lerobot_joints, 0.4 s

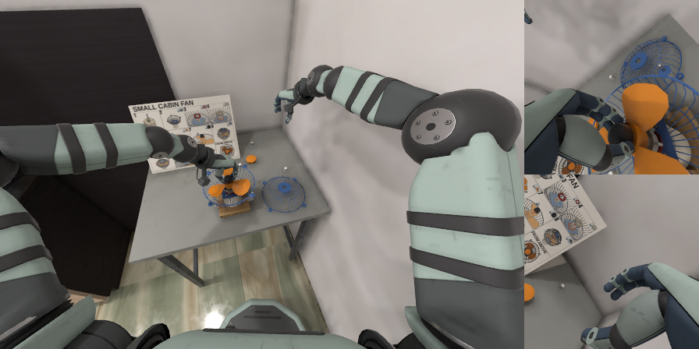R joints 132 3 22 61 1 -27 -26, 699 -57 300, 19 9 -98, 84 49 21, 48, tips 13 8 105, 20 69 105, 5 69 105, -9 34 55. L joints 133 35 39 107 22 -13 -64, 522 129 157, 0 1 -100, -64 77 1, 21, tips 13 -23 104, 20 -56 105, 5 -57 105, -8 -34 50. Torso joints 690. Base. Camera 134 4 621, 66 1 -75, 2 -100 0
{"right_j1.pos": 132.4, "right_j2.pos": 2.8, "right_j3.pos": 22.5, "right_j4.pos": 60.6, "right_j5.pos": 0.7, "right_j6.pos": -27.4, "right_j7.pos": -25.6, "right_grip.pos": 60, "right_thumb_x.pos": 12.7, "right_thumb_y.pos": 8.4, "right_thumb_z.pos": 104.6, "right_index_x.pos": 20.4, "right_index_y.pos": 69.2, "right_index_z.pos": 105.0, "right_middle_x.pos": 5.2, "right_middle_y.pos": 69.4, "right_middle_z.pos": 105.3, "right_ring_x.pos": -8.8, "right_ring_y.pos": 33.8, "right_ring_z.pos": 55.3, "left_j1.pos": 133.3, "left_j2.pos": 35.4, "left_j3.pos": 39.1, "left_j4.pos": 106.9, "left_j5.pos": 22.4, "left_j6.pos": -13.0, "left_j7.pos": -64.3, "left_grip.pos": 26, "left_thumb_x.pos": 13.3, "left_thumb_y.pos": -22.6, "left_thumb_z.pos": 104.0, "left_index_x.pos": 19.8, "left_index_y.pos": -55.8, "left_index_z.pos": 104.9, "left_middle_x.pos": 5.5, "left_middle_y.pos": -56.9, "left_middle_z.pos": 104.6, "left_ring_x.pos": -8.0, "left_ring_y.pos": -33.8, "left_ring_z.pos": 50.4, "t1.pos": 690.1, "forward.pos": 0.0, "left.pos": 0.0, "turn_left.pos": 0.0}

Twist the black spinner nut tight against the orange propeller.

{"right_j1.pos": 132.4, "right_j2.pos": 2.8, "right_j3.pos": 22.5, "right_j4.pos": 60.6, "right_j5.pos": 0.7, "right_j6.pos": -27.4, "right_j7.pos": -25.6, "right_grip.pos": 60, "right_thumb_x.pos": 12.8, "right_thumb_y.pos": 7.7, "right_thumb_z.pos": 104.5, "right_index_x.pos": 20.4, "right_index_y.pos": 69.4, "right_index_z.pos": 105.0, "right_middle_x.pos": 5.2, "right_middle_y.pos": 69.5, "right_middle_z.pos": 105.3, "right_ring_x.pos": -8.8, "right_ring_y.pos": 33.8, "right_ring_z.pos": 55.4, "left_j1.pos": 133.0, "left_j2.pos": 35.4, "left_j3.pos": 38.9, "left_j4.pos": 105.9, "left_j5.pos": 21.5, "left_j6.pos": -15.0, "left_j7.pos": -66.5, "left_grip.pos": 8, "left_thumb_x.pos": 12.5, "left_thumb_y.pos": -33.1, "left_thumb_z.pos": 101.6, "left_index_x.pos": 19.8, "left_index_y.pos": -52.9, "left_index_z.pos": 103.9, "left_middle_x.pos": 5.1, "left_middle_y.pos": -51.1, "left_middle_z.pos": 103.3, "left_ring_x.pos": -8.0, "left_ring_y.pos": -34.8, "left_ring_z.pos": 47.5, "t1.pos": 690.2, "forward.pos": 0.0, "left.pos": 0.0, "turn_left.pos": 0.0}
